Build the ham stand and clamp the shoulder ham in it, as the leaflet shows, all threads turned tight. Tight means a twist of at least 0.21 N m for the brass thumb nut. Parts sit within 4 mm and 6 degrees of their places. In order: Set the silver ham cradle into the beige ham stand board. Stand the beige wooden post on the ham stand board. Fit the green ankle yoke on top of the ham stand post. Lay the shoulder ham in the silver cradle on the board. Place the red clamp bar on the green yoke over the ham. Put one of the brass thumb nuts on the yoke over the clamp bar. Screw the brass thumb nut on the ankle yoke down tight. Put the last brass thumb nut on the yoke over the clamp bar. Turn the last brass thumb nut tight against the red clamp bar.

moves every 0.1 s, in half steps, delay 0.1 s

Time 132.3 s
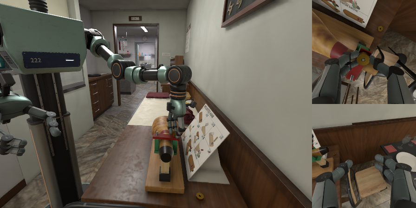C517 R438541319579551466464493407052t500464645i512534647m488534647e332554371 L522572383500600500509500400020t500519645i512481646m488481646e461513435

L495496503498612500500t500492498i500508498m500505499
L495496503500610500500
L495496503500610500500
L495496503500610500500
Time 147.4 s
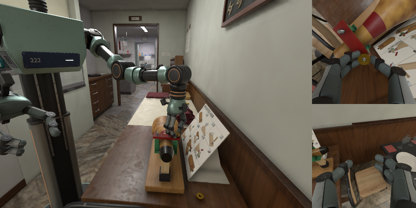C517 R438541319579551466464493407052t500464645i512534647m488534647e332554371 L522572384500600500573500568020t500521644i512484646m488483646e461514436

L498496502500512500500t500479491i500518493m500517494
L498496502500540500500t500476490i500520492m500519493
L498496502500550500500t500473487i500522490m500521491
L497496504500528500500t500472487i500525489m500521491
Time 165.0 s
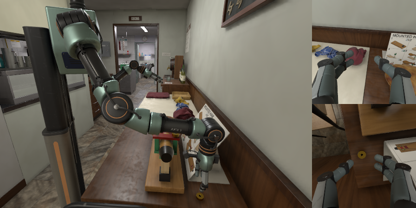C517 R547619366498600503509497600049t500466646i512533646m488533646e471540363 L511541535585551508505506400048t500533645i512468647m488468647e394554520

R497512499
R498502501497498499500
hold
R498498501499500498500
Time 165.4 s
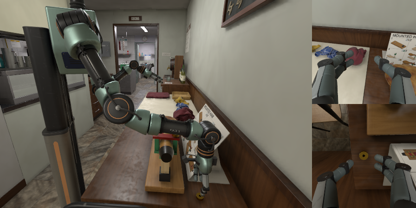C517 R547620366500600500505500600049t500466646i512533646m488533646e471540365 L510541535585551508505507400048t500533645i512468647m488468647e394554520

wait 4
R498498501
hold
hold
R501520502
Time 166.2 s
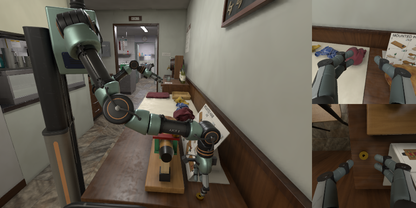C517 R548621366500600500505500600049t500466646i512533646m488533646e470541365 L510541535585551508505507400048t500533645i512468647m488468647e394554520

R503542501t500505500i500496500m500496500
R501542502i500495500m500495500
R498534501500500500500t500505500
R498530501t500501500i500499500m500499500
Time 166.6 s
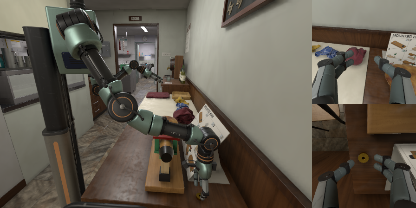C517 R548629366500600500505500600042t500470646i512529646m488529646e475539369 L511541535585551508505507400048t500533645i512468647m488468647e394554520

R497528499t500505499i500497500m500497500
R498518501t500504500
R498508501t500512500i500489500m500489500
Rt500511500i500489500m500489500
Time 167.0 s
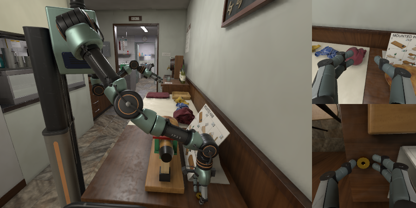C517 R548634366500600500505500600035t500474645i512526646m488526646e478538372 L510541535585551508505506400048t500533645i512468647m488468647e394554520

Rt500505500i500489500m500489500
Rt500504498i500498499m500498499
Rt500510496i500495498m500495498
R497496499t500516493i500492496m500492496
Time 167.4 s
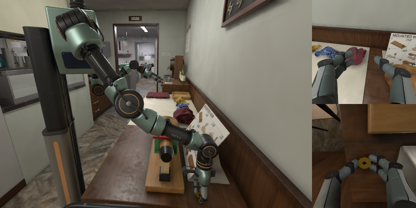C517 R548634366500600500505500600022t500480646i512519647m488519647e478538372 L510541535585551508505506400048t500533645i512468647m488468647e394554520

R498478501t500516493i500490496m500490496
R497460499t500515494i500488496m500488496
R497468499
hold
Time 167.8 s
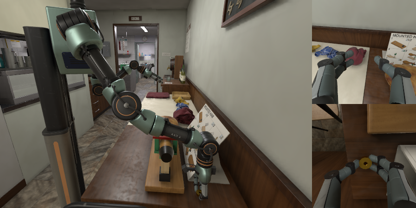C517 R548629366500600500505500600019t500483644i512519646m488519646e474540369 L511541535585551508505506400048t500533645i512468647m488468647e394554520

R498496501
hold
R498496501 L498498501
R498486501e503488501 L496488500e502490499
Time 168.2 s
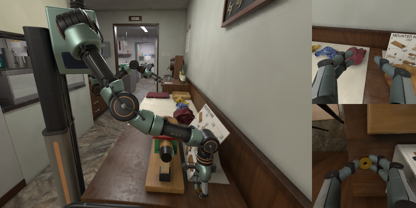C517 R548629366500600500505500600019t500483644i512519646m488519646e474540369 L511541535585552508505507400048t500533645i512468647m488468647e394554520

R497472499e503472503 L496472500e502474499
R497458499e503460501 L496458500e503462501
R496448500e499458498 L496450502e506458504
R496446502e499458498 L498448501e508458503
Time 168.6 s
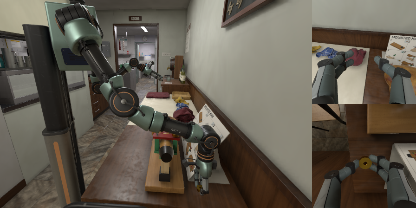C517 R548622366500600500505500600019t500483644i512519646m488519646e474533368 L510534535585551508505507400048t500533645i512468647m488468647e394546520

R498450501e503456501 L498452501e507458501
R498456501e506456504 L498458501e502458499
R498470501e510454508 L498470501e495460494
R498486501
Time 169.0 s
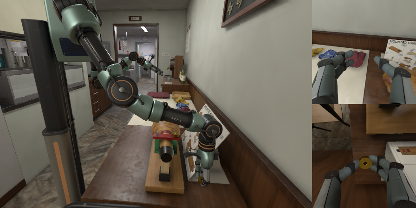C517 R548612366500600500505500600019t500483644i512519646m488519646e474523369 L511524535585551508505507400048t500533645i512468647m488468647e394537520

hold
hold
hold
hold
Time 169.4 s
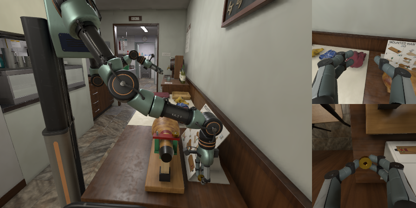C517 R548612366500600500505500600019t500483644i512519646m488519646e474522369 L511524535585552508505506400048t500533645i512468647m488468647e394536520

R489454481500474500500
R479414463501448502500
R466398465501438502500
R458400475503438501500
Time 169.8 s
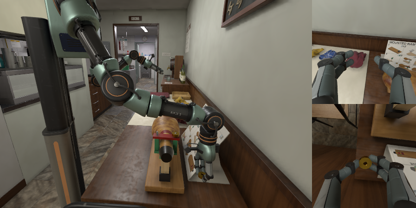C517 R546600361499600500480500598019t500483644i512519646m488519646e467522357 L511524535585551508505506400048t500533645i512468647m488468647e394536520

R450402488503438501500
R446404498501438502500
R441410510501438502500
R434412519501436502500
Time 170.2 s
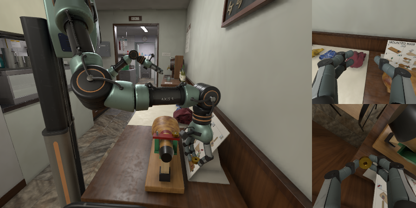C517 R535580359499600500438499578019t500483644i512519646m488519646e457515340 L510524535585551508505507400048t500533645i512468647m488468647e394536520

R429418528501436502500
R426424536501432502500
R423436548501430502500
R424448559502426504500 L496498502
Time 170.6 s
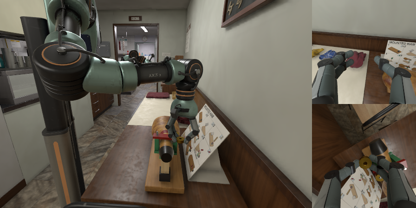C517 R520563366499600499408499539019t500483644i512519646m488519646e451501325 L510524535585551508505507400048t500533645i512468647m488468647e394536520

R429468572502422504500t500513496i500487496m500488496
R435490580503420501500
R453512570503436501500
R470526551501454502500
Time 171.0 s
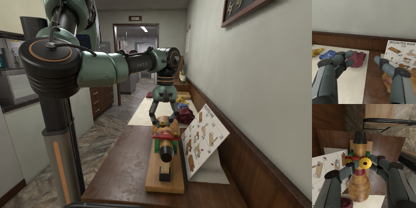C517 R506558381498600500402498482019t500482645i512518646m488518646e445514334 L510524535585551508505507400048t500533645i512468647m488468647e394536520

R486524526500476500500t500515494i500489496m500489496
R494518507500492500500
R498510496
hold
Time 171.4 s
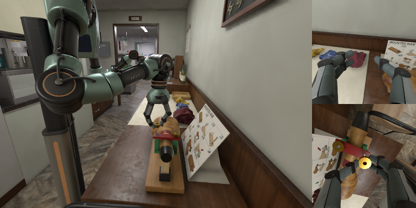C517 R503563386497600499406497467019t500482645i512518646m488518646e441521341 L510524535585551508505506400048t500533645i512468647m488468647e394536520

hold
hold
hold
hold
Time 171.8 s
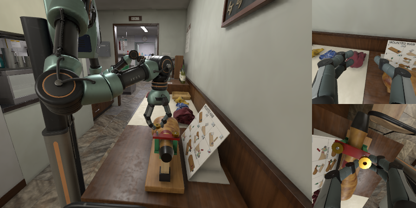C517 R503564386497600499406497467019t500482645i512518646m488518646e441521341 L510524535585551508505507400048t500533645i512468647m488468647e394536520

R499508503
R500516504499500498500
R499516503
R498512501
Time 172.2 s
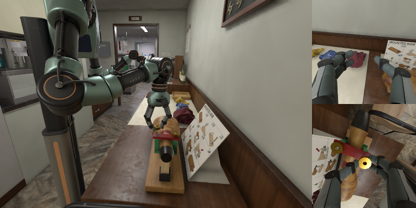C517 R504566387498600499406498467019t500482645i512518646m488518646e440523344 L510524535585551508505507400048t500533645i512468647m488468647e394536520

R497510499
R497510499
R498506501
hold
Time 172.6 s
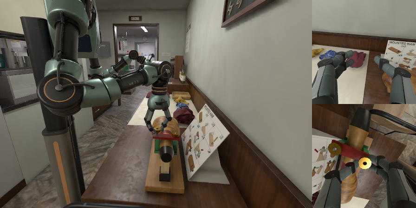C517 R504569386498600499406498467019t500482645i512518646m488518646e439524345 L510524535585551508505506400048t500533645i512468647m488468647e394536520

hold
R496504500
R496510500t500511496i500492497m500492497
R496510500501500497500t500504499i500497499m500497499
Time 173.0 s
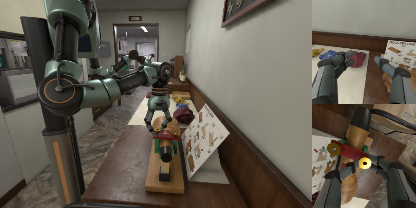C517 R503570387498600499406498467019t500482645i512518646m488518646e438525346 L510524535585551508505506400048t500533645i512468647m488468647e394536520

R497504497503508497500t500501500i500499500m500499500
R497500497501546497500m500499500
R497502497500588500500m500499500
R497502499500606500500
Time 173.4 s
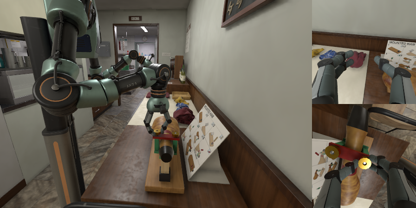C517 R503571386500600500400500491021t500480646i512519646m488519646e437523344 L510524535585551508505506400048t500533645i512468647m488468647e394536520

R497500499500608500500
R497500497500612500500m500498500
R497500497500612500500t500503499
R496498500500610500500i500498500
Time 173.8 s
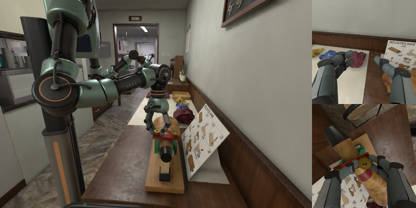C517 R503571386500600500425500566022t500480646i512519646m488519646e437523343 L510524535585551508505506400048t500533645i512468647m488468647e394536520

R496498500500610500500t500504499
R496500500500608500500m500497499
R496500500500610500500t500505498i500497499
R496498500500610500500
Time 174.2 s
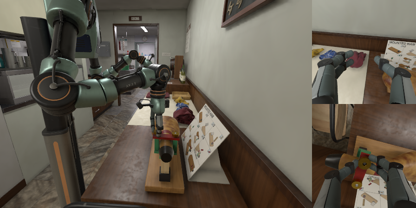C517 R503571386500600500498500600021t500480646i512519647m488519646e437523343 L510524535585551508505506400048t500533645i512468647m488468647e394536520

R496498500500610500500t500505498m500497499
R496498502500612500500t500506498
R496498502500608500500m500496499
R496498502500610500500
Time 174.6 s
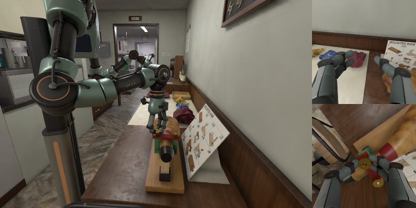C517 R503571386500600500572500569021t500481646i512519646m488519646e436523343 L510524535585551508505506400048t500533645i512468647m488468647e394536520

R496498502500610500500t500506498i500496499
R496498502500608500500m500495499
R496498502500610500500t500507498m500495498
R498498501500610500500
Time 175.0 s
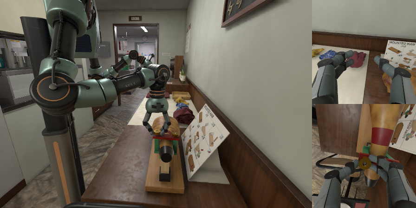C517 R502571386500600500600500495021t500481645i512519646m488519646e436523343 L510524535585551508505506400048t500533645i512468647m488468647e394536520

R499498503500612500500i500495499
R499498503500610500500m500494499
R498498501500608500500t500507498
R498498501500608500500m500494498
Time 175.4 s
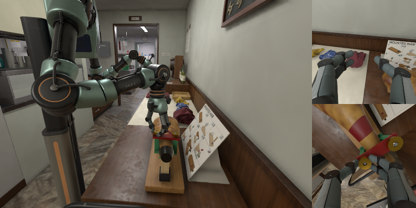C517 R503571386500600500563500423020t500481646i512519647m488519646e436524344 L510524535585551508505506400048t500533645i512468647m488468647e394536520

R498498501500612500500i500494498m500494498
R498498501500610500500t500508497
R498498501500608500500t500504497i500498498m500498498
R498498501500608500500t500501497i500502498m500501498
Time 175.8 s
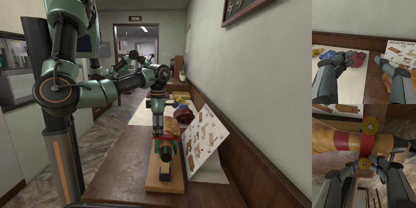C517 R503571386500600500486500401020t500481646i512519646m488518646e436524345 L510524535585551508505506400048t500533645i512468647m488468647e394536520

R499498498500604500500t500500498i500503499m500502499
R497496499500564500500t500499499i500503499m500503499
Rt500499500i500503500m500503500
Rt500498500m500502501
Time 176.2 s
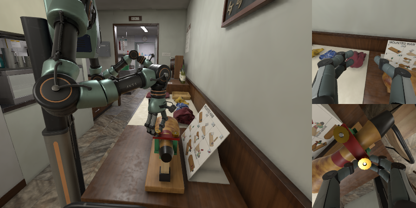C517 R503571386499600500433500426025t500479644i512522645m488521645e437524344 L510524535585551508505506400048t500533645i512468647m488468647e394536520

R497498499500500500500i500501501
Rt500498500m500501501
R498500501500492500500t500498501
R498498501502454499500t500498501
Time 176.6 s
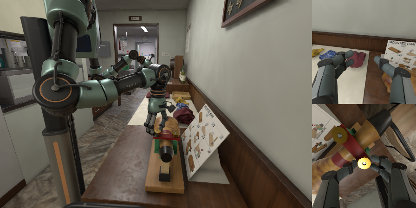C517 R503571386499600500434499424029t500477644i512523646m488523646e437524345 L510524535585551508505507400048t500533645i512468647m488468647e394536520

R496498502502412499500t500498501i500501500m500501500
R496498502499392498500i500501501
R496498500499388498500
R496498500500392500500t500499500
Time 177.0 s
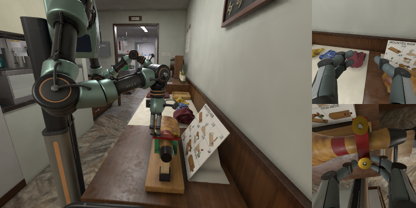C517 R503571387500600500502500400031t500475645i512524647m488524646e436524344 L510524535585551508505506400048t500533645i512468647m488468647e394536520

R497498499500390500500
R497498499500390500500m500501501
R497498499500388500500
R496498500500388500500
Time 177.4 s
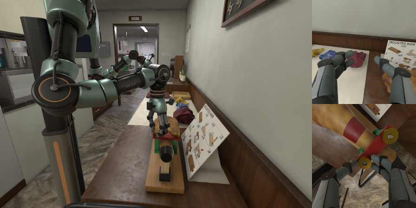C517 R503571386500600500575500434033t500475645i512524647m488525647e436524344 L510524535585551508505506400048t500533645i512468647m488468647e394536520

R496498500500390500500
R497498499502388499500
R499498498502386499500
R498498496500390500500
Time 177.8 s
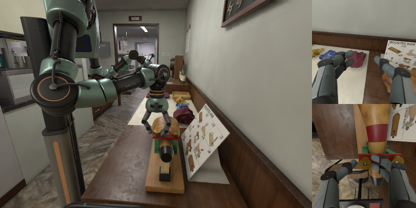C517 R502571386500600501599500512033t500474645i512524647m488525647e436523343 L510524535585551508505506400048t500533645i512468647m488468647e394536520

R498498496499390498500
R499498498499390498500
R498498501500390500500
R500498500500390500500
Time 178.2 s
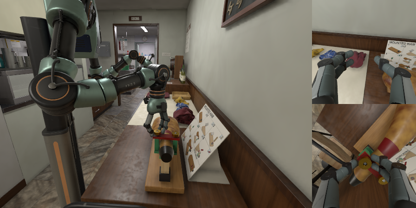C517 R502571386500600500558500581033t500474645i512524647m488525647e436523343 L510524535585551508505506400048t500533645i512468647m488468647e394536520

R500498500500388500500
R500498500500388500500
R500498500500390500500
R498498501499392498500
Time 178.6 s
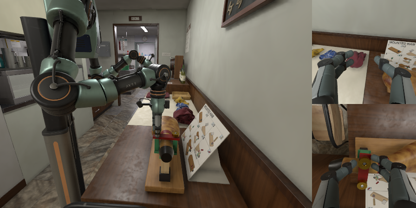C517 R503571386499600500478500598033t500474645i512524647m488525647e437523343 L510524535585551508505506400048t500533645i512468647m488468647e394536520

R498500501499390498500
R498500501500388500500
R498498501500388500500t500504500i500495500m500495500
R498498501500390500500m500494500
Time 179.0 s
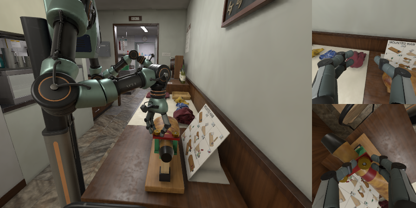C517 R503571386500600500413500550032t500475645i512524647m488524647e437523343 L510524535585551508505506400048t500533645i512468647m488468647e394536520

R498498501500388500500t500504500i500494500m500494500
R499498503500390500500t500501500i500499499m500498499
R497498503500404500500t500504499i500497499m500497499
R498498501500484500500t500508497i500493497m500494497
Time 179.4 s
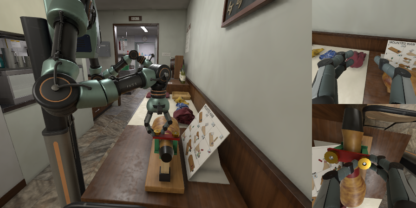C517 R503571386499600500404499473024t500478645i512520646m488519646e437524344 L510524535585551508505506400048t500533645i512468647m488468647e394536520

R497498499500566500500t500512496i500490497m500491497
R497498499500602500500
R497498499500610500500m500492498
R497498497499612498500t500511496i500491497
